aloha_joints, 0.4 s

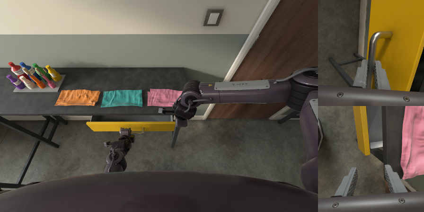R joints 78 31 -110 103 -60 -33 67, 460 -97 927, 31 0 -95, 95 1 31, 50. L joints -21 -6 -3 87 6 -25 -96, 441 178 763, 65 0 -76, 76 1 65, 12. Torso joints 872. Base. Head 0 57. Camera 127 0 1569, 53 0 -84, 0 -100 0
[-0.367, -0.107, -0.047, 1.521, 0.098, -0.445, -1.679, 0.11, 1.367, 0.546, -1.914, 1.806, -1.042, -0.569, 1.173, 0.45, 0.872, 0.000, 0.000, 0.000, 0.000, 1.002]

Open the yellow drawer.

[-0.526, -0.110, -0.055, 1.626, 0.092, -0.394, -1.690, 0.00, 1.368, 0.547, -1.913, 1.807, -1.044, -0.568, 1.174, 0.45, 0.871, 0.000, 0.000, 0.000, 0.001, 1.001]
